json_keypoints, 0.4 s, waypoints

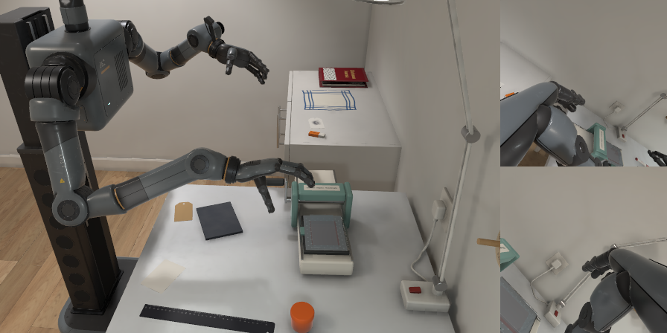R 637 -294 970, 66 -15 -74, 75 18 63, 96, tips 17 -13 122, 29 106 123, 6 107 125, -18 107 121. L 495 123 1122, 34 -88 -34, -89 -41 17, 96, tips 17 13 122, 29 -106 124, 6 -107 125, -18 -107 121. Camera 642 -1145 1574, -10 84 -53, 99 10 -2
{"right": {"points": [557.9, -275.4, 1059.0, 592.8, -304.3, 933.7, 680.3, -283.3, 1006.9], "thumb": [16.9, -12.7, 121.9], "index": [29.1, 106.0, 123.5], "middle": [5.6, 107.0, 124.6], "ring": [-18.0, 106.9, 121.1]}, "left": {"points": [454.4, 228.3, 1163.5, 442.9, 99.2, 1132.6, 546.7, 146.9, 1112.3], "thumb": [16.8, 12.6, 122.0], "index": [29.1, -105.9, 123.5], "middle": [5.6, -106.9, 124.6], "ring": [-18.0, -107.0, 121.0]}}

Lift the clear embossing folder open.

{"right": {"points": [573.4, -241.4, 1045.8, 593.7, -238.8, 914.1, 688.7, -230.0, 980.0], "thumb": [16.8, -12.7, 121.9], "ring": [-18.0, 106.8, 121.1]}, "left": {"points": [454.0, 228.1, 1163.6, 442.5, 99.0, 1132.8, 546.3, 146.6, 1112.4]}}
